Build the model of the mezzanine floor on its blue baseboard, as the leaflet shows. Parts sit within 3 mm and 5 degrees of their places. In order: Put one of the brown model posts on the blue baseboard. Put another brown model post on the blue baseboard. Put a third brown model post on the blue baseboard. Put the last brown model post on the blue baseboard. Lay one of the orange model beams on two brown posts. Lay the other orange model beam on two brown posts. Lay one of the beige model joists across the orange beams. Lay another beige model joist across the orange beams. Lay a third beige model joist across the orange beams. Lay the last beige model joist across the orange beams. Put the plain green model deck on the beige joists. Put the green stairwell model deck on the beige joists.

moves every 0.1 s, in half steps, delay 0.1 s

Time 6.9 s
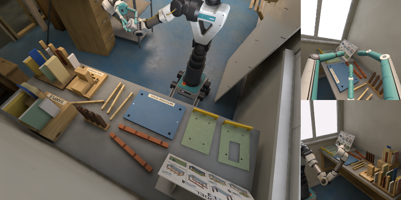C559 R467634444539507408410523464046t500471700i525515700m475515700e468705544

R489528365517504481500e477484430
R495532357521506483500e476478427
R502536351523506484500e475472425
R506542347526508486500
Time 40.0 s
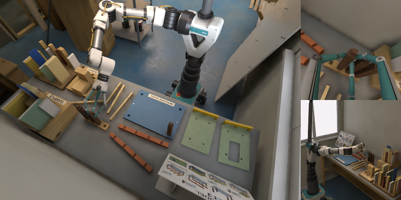C559 R409701348464559428410500544020t500478699i510509697m490509697e433633486

hold
Ri497486497m503487497
hold
Ri498486497m502487498
hold
Ri499486497m501487497
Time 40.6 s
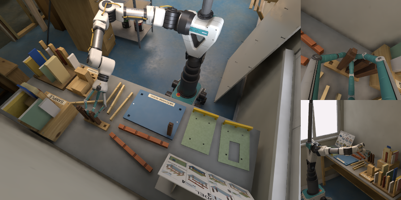C559 R409701348464559428410500545020t500477699i510509697m490508697e434633486

R504496500
Rm500487497
hold
R504496502
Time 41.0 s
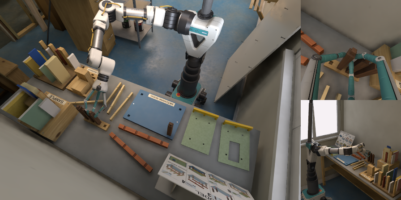C559 R409701348464559428410500545020t500477699i510508697m490508697e434632486

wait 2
R504484502
R506472501
R510458502
R520452505500498500500e503484508
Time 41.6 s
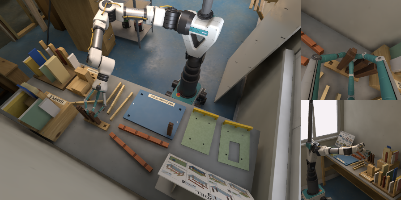C559 R409699348464559428410500545020t500476699i510508697m490508697e434632487

R544454514t500520494m500487498
R574458521
R601464529500496500500
R619470533
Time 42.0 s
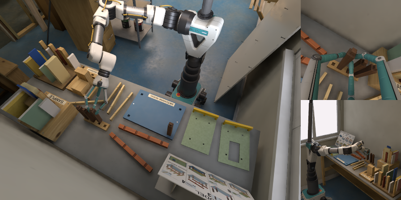C559 R416692350465559427410500544020t500477699i510508697m489508697e434629490

R629476535500496500500e502486519
R635482537500496500500e503484512
R635490537501496498500
R628500537501496498500
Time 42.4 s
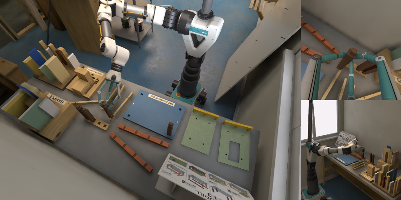C559 R436689355466559426409500542020t500477699i510508697m489508697e435626491

R609510530501496498500
R586518524500496500500
R554528516
R529534509t500520493i500487498
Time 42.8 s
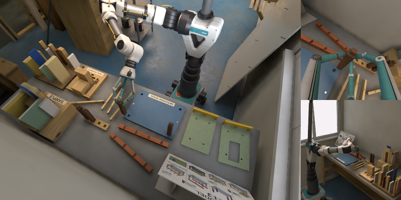C559 R452690359468559426408501540020t500477699i510508697m489508697e435626489

R512526503
hold
hold
hold
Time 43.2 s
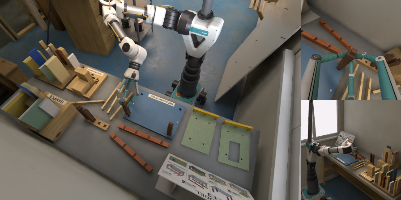C559 R455695360469559426408501539020t500477699i510508697m489508697e435627488

hold
R502498501
R502502501
R500506500e499498506
R499508502e499500506
R500508500
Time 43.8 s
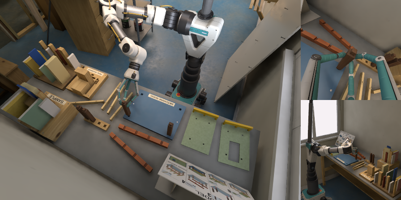C559 R455696360469559426408501539020t500477699i510508697m489508697e435627487

R502506501
R504508502
R504508502
R504508502
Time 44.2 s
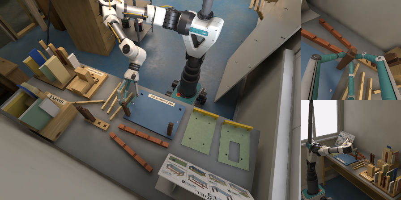C559 R455698360469559426408501539020t500477699i510508697m489508697e435627487

R504508502
R504508500
R503510499
R503510499
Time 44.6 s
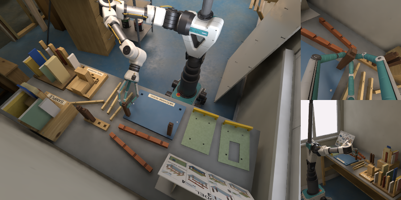C559 R455700360469559426408501539020t500477699i510508697m489508697e434628487

R502510501
R504508502
hold
hold
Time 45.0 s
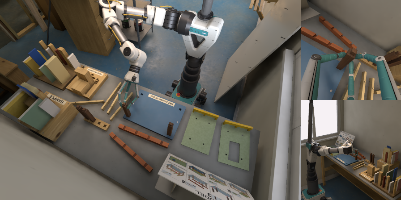C559 R455701360469559426408501539020t500477699i511508697m490507697e434629486

hold
Rt500515496i498493499m501493499
Rt500505499i500497500m500497500
Rt500499500i501500500m499500500
Rt500499500i501500500m498500500
Rt500499500i502501500m497501500
Rt500499500i502501500m497501500
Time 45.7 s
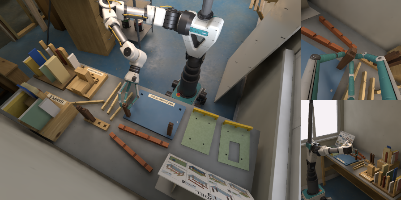C559 R455702360469559426408501539025t500474699i512509698m488509698e434629486

Rt500495500i508503500m493503500
Rt500493500i511505501m489505501
Rt500495500i510504501m490504501
Rt500500501m493503501
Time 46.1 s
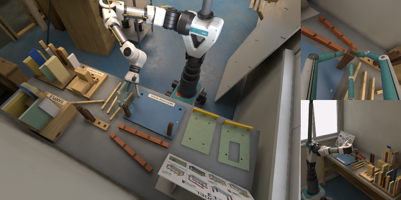C559 R455702360469559426408501539044t500467699i523514699m478514698e434629486

Rt500503500i503501501m497501501
hold
hold
hold
R507484510i499499500
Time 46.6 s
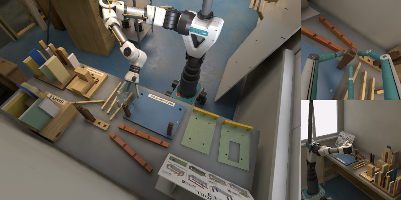C559 R455702360469559426408501539047t500470699i526515700m475515699e434629486

R509468519t500501500i500499500
R514452528
R511442534
R494438528i500501500e502494554
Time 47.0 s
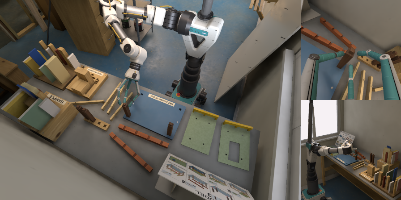C559 R456696363469559426408501539046t500471699i525514700m475515699e434628491

R470436522e503496561
R435436512500502500500e503502565
R407442506
R384452498500504500500
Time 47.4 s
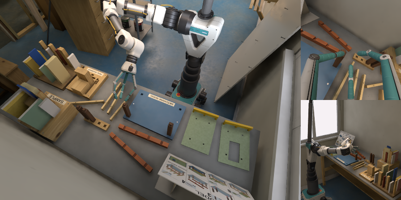C559 R450687366468559426408500540046t500471699i525515700m475515699e435627497

R373462495
R368478490
R367492488499504502500e499518522
R368510486
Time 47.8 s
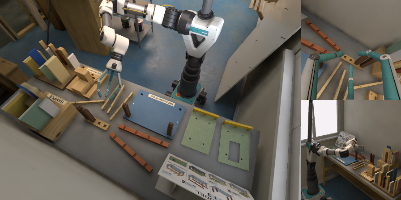C559 R427682365467559427409501541046t500471699i525515700m475515699e435631506

R372524481499504502500
R386536479
R405546476
R435546475499502502500
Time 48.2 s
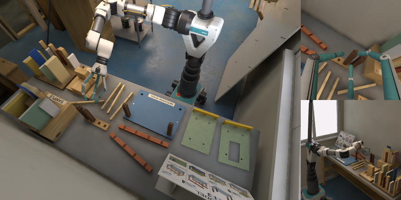C559 R408687362466559427410500543046t500471699i525515700m475515699e434633504

R461540474
R482526481
hold
hold
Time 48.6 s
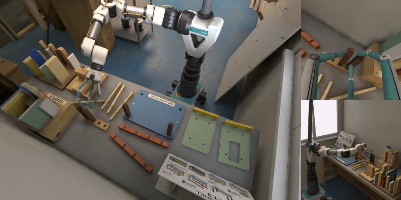C559 R402693359465559427410500543046t500471699i525515700m475515699e434634499

R504498500
hold
hold
hold
R501508494
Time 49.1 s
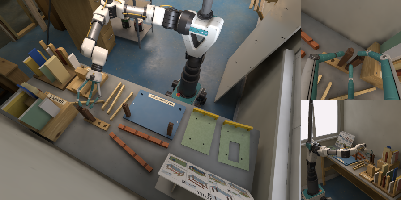C559 R402693358465559427410500543046t500471699i525515700m475515699e434634499

R498520486500502500500
R493532477e498500466
R492534474e496500461
R494532475
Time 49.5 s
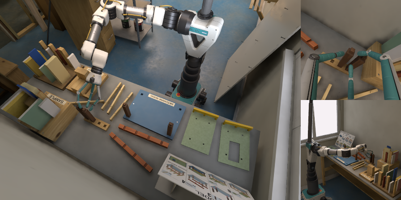C559 R401697355465559427410500544046t500471699i525515700m475515699e433634495

R496526480
R497516488
hold
hold
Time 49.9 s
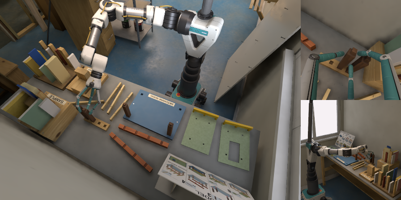C559 R399701353465559427410500544046t500471699i525515700m475515699e433634492

Rt500502500i498498500m502499500
R504498500t500504500i496497500m504498500
Rt500504500i496497500m504498500
Rt500504500i496498500m504498500
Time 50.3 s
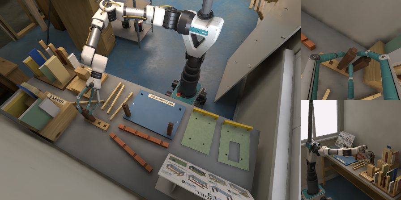C559 R399701353465559427410500544038t500475699i522512700m478513699e433634491

Rt500504500i496498500m504498500
Rt500504500i496498500m504498500
Rt500499500i500499500m504497500
Rt500502499i497498499m502498499
Rt500509497i490494496m508494497
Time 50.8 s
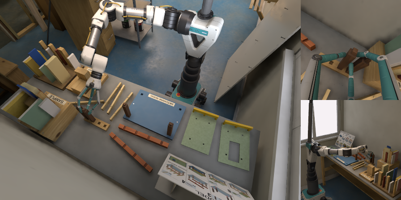C559 R399701353465559427410500544032t500476700i519511700m483511699e433634491

Rt500516496i483490494m514491495
Rt500517495i485489494m515489494
Rt500517495i491488496m511489495
Rt500516495i496487497m506489496
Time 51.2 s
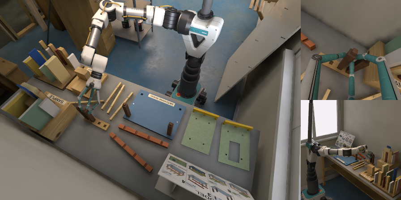C559 R399701353465559427410500544019t500478699i509510697m491510697e433634491

Ri497486497m505488497
Rm504488497
hold
Ri497486497m503488497
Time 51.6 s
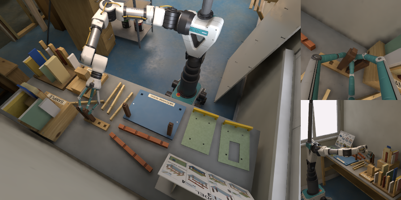C559 R399701353465559427410500544019t500477699i509509697m491508697e433634491

R504490502
R504476502i499486497m502488497
R508458497
R516444494i500485498m501488498
R539436483
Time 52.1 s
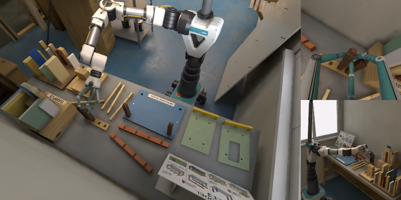C559 R400697352465559427410500544020t500476699i510508697m490508697e433633492

R570434468t500518495i499487498m500487498e508464473
R601438456i488492495m510492496
R624448451
R636456452
